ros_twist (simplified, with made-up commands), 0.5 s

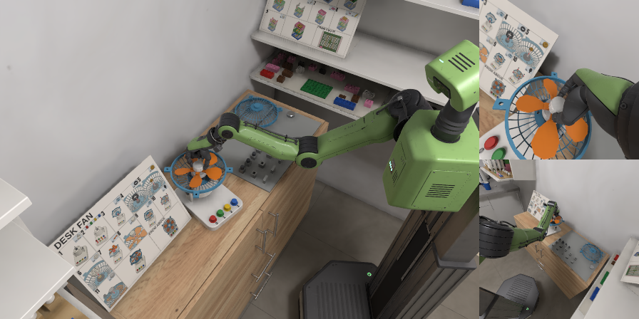R 713 -187 985, 4 15 -99, 95 -30 0, 19, tips 11 23 124, 16 69 125, 6 45 63, -10 43 55. Base. Camera 508 720 2041, 4 -67 -74, -100 -7 1

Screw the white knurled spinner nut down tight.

twist: {linear: {x: 0.000, y: 0.000, z: 0.000}, angular: {x: 0.06, y: -0.02, z: -0.09}}
gripper: {position: 0.004}
thumb: {thumb_x: 0.003, thumb_y: 0.001, thumb_z: 0.001}
index: {index_x: 0.000, index_y: 0.000, index_z: 0.000}
middle: {middle_x: 0.000, middle_y: 0.000, middle_z: 0.000}
ring: {ring_x: 0.000, ring_y: 0.000, ring_z: 0.000}
cmd_vel: {linear: {x: 0.000, y: 0.000}, angular: {z: 0.000}}
